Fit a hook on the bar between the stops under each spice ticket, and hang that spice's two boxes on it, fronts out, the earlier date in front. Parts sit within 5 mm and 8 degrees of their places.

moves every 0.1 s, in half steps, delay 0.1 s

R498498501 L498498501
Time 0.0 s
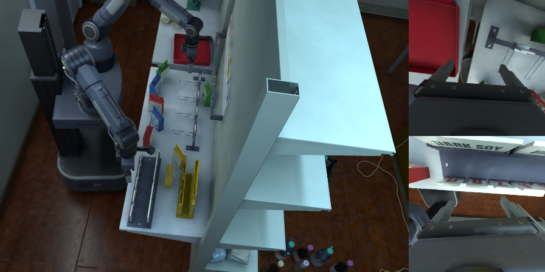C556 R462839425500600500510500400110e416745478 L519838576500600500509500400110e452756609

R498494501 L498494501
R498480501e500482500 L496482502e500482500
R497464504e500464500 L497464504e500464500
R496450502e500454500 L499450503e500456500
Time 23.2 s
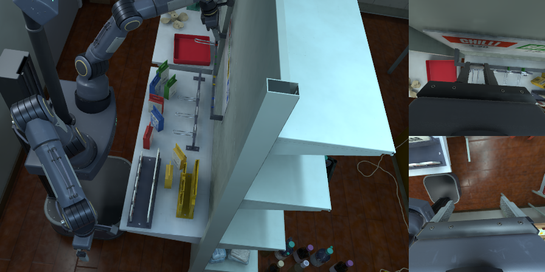C556 R441804339500600500493500400110e401723403 L546775558539592498494500400031e453729525

L496522501e500500492
L498516502e502502492
L498508502e503502496
hold
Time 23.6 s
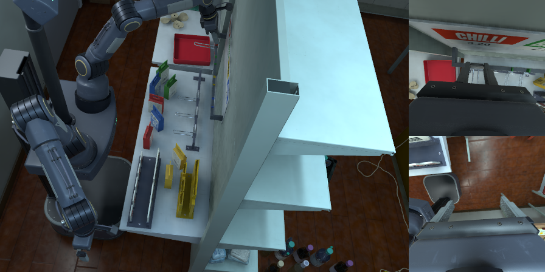C556 R441804339500600500493500400110e401723403 L546779558539592498493500400031e453729523

hold
L498500502500500500519
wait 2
L498500502
hold
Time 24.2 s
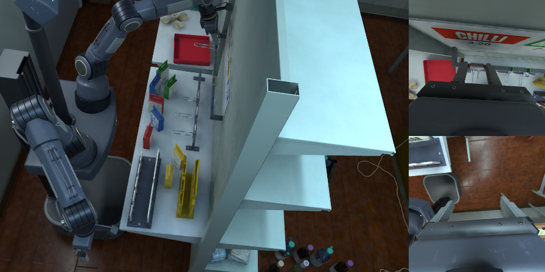C556 R441804339500600500493500400110e401723403 L546779558539592498494500400050e453729523

hold
L496492501
L496480501
L488464498
L480452488
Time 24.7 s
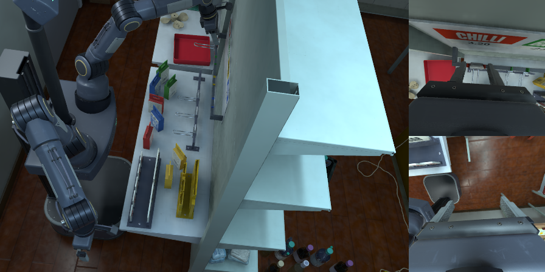C556 R441804339500600500493500400110e401723403 L545778558539592498493500400050e453729524

L468460469498500498500
L456484448
L450522437500502498500e434476466
L456560436500502498500e440484463
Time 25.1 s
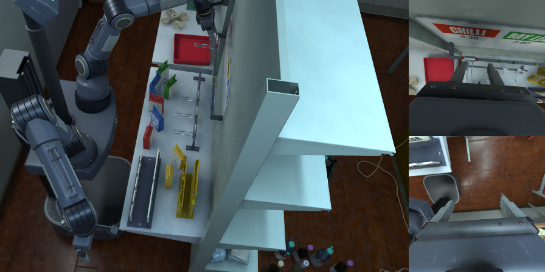C556 R441804339500600500493500400110e401723403 L541771553540592497494500400050e444725522

L467588444e460492467
L479608455e481498474
L485616462e499504477
L490618467498500498500e514508480
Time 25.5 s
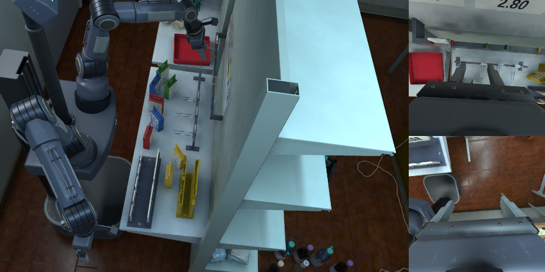C556 R441804339500600500493500400110e401723403 L532785540541591497493500400050e435723515

L492616472
L493618474
L495610476
L496598481
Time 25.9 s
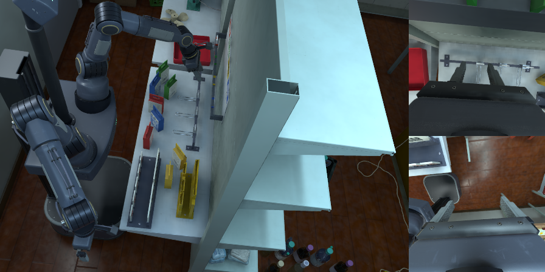C556 R441804339500600500493500400110e401723403 L531814532542591497493500400050e440725512

L497574487500498498500
L496548491
L497526495
hold
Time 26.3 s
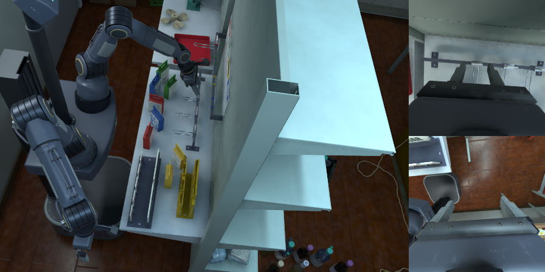C556 R441804339500600500494500400110e401723403 L531831528542591498494500400050e448728512

hold
hold
hold
L498498502
L500506502
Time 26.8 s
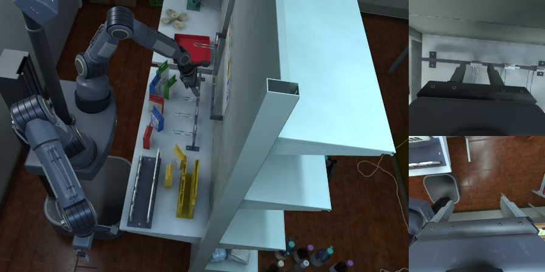C556 R441804339500600500493500400110e401723403 L531832528542591497494500400050e448728512

L502520500e517510497
L504528501e525514499
L506530501
L504524501
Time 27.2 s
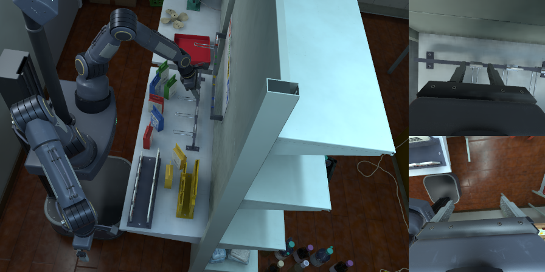C556 R441804339500600500493500400110e401723403 L532837528542591497494500400050e451730512

L502512502
hold
L498498502
hold
hold
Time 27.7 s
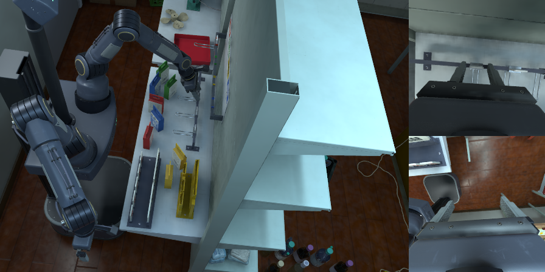C556 R441804339500600500493500400110e401723403 L532839528542591497494500400050e454731513

L498498502500500500476
hold
hold
hold
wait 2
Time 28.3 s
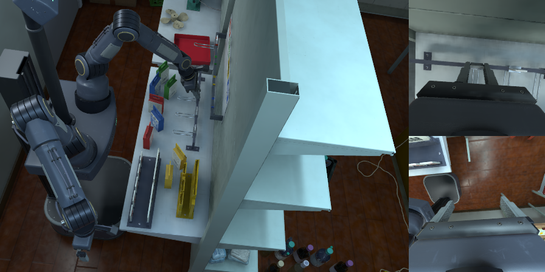C556 R441804339500600500493500400110e401723403 L532839528542591498494500400032e454731513

L500498502
L500488502
L498472502
L498444502
L498422502
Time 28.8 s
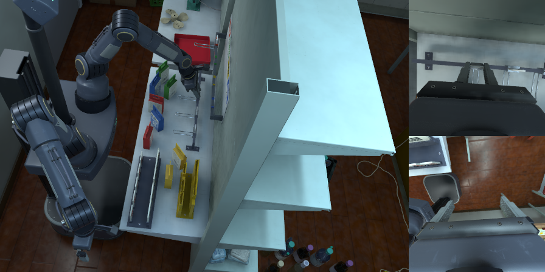C556 R441804339500600500493500400110e401723403 L532838528542591498494500400031e452730512

L491400504e444478486
L487386505500502502500e439478489
L485382505e442480494
L487380505500500502500e447484499
